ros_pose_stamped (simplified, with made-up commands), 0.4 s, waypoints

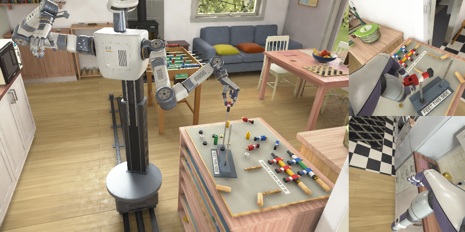R 360 -269 555, 0 0 -100, 100 0 0, 96, tips 15 -12 123, 21 106 124, 4 106 125, -13 107 122, -28 104 102. L 282 658 329, 42 -5 -91, -12 -99 0, 5, tips 18 -32 124, 16 -59 125, 6 -45 62, -10 -43 56, -22 -42 51. Base. Camera 1520 584 932, -86 -15 -49, -18 98 2
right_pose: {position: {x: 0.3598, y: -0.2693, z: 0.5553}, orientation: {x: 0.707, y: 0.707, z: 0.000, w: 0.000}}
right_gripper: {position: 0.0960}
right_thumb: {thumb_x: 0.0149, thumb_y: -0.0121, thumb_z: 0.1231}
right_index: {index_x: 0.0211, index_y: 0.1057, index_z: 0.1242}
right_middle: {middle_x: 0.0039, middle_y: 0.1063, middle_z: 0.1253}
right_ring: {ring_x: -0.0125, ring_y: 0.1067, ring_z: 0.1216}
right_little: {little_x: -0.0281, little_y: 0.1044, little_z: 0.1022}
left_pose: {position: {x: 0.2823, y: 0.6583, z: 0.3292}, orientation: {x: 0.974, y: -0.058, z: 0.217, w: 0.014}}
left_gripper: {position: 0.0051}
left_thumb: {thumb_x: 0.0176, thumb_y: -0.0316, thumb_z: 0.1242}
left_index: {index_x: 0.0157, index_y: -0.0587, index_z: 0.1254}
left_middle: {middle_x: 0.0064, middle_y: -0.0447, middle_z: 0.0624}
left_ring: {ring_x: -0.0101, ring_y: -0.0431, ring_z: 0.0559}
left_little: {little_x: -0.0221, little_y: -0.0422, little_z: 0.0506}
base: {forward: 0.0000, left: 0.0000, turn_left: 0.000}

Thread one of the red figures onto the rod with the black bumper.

right_pose: {position: {x: 0.3600, y: -0.2698, z: 0.5552}, orientation: {x: 0.707, y: 0.707, z: 0.000, w: 0.000}}
left_pose: {position: {x: 0.2946, y: 0.6569, z: 0.3262}, orientation: {x: 0.975, y: -0.050, z: 0.217, w: 0.012}}
left_gripper: {position: 0.0000}
left_thumb: {thumb_x: 0.0211, thumb_y: -0.0597, thumb_z: 0.1130}
left_index: {index_x: 0.0208, index_y: -0.0328, index_z: 0.1135}
left_middle: {middle_x: 0.0063, middle_y: -0.0448, middle_z: 0.0632}
left_ring: {ring_x: -0.0102, ring_y: -0.0433, ring_z: 0.0558}
left_little: {little_x: -0.0217, little_y: -0.0422, little_z: 0.0505}
base: {forward: 0.0001, left: 0.0001, turn_left: 0.000}
